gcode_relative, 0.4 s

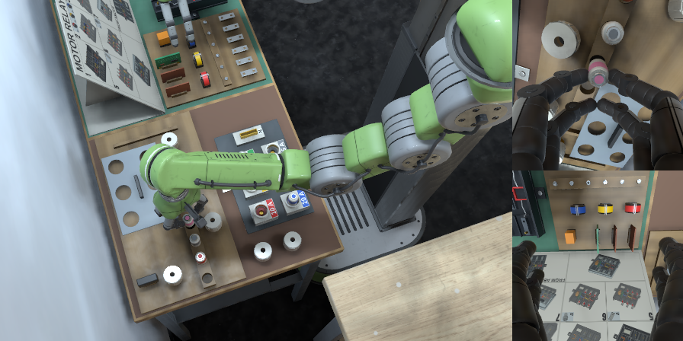R 415 -330 208, 0 0 -100, 0 100 0, 126, tips 18 -74 147, 18 74 147, -18 74 147, -18 -74 147. L 531 80 73, 0 0 -100, 94 34 0, 17, tips 19 17 147, 18 -16 146, -18 -8 144, -18 7 144. Base. Camera 513 488 1261, -13 -35 -93, -94 33 1

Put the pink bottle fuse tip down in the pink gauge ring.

T2 G91 G1 X-41.1 Y-7.9 Z47.7 A0.1 B-0.1 C-0.9 S2.2
